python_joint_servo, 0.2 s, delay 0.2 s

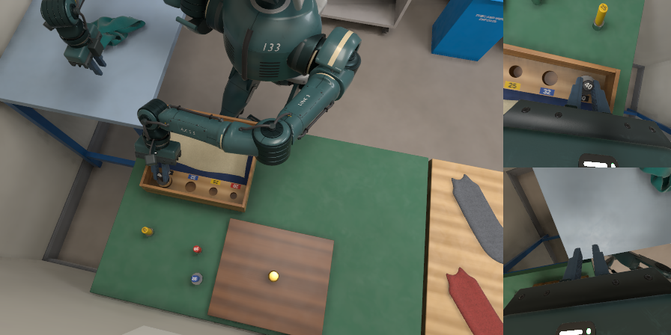R joints 114 80 -91 114 -76 109 -74, 357 -379 153, 0 0 -100, -94 -34 0, 20. L joints 103 -2 -101 80 75 -87 -78, 522 -56 71, 47 17 -87, 33 -94 0, 17. Torso joints 254. Base. Camera 620 315 961, -27 -17 -95, -53 85 0
right.servo_j([1.986, 1.391, -1.581, 1.989, -1.335, 1.903, -1.283])
right.gripper.move(0.020)
left.servo_j([1.790, -0.036, -1.762, 1.396, 1.312, -1.517, -1.359])
left.gripper.move(0.017)
torso.move(0.254)
base.move(0.000, 0.000, 0.000)

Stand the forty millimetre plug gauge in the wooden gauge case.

left.servo_j([1.772, -0.037, -1.775, 1.401, 1.296, -1.506, -1.346])
left.gripper.move(0.000)
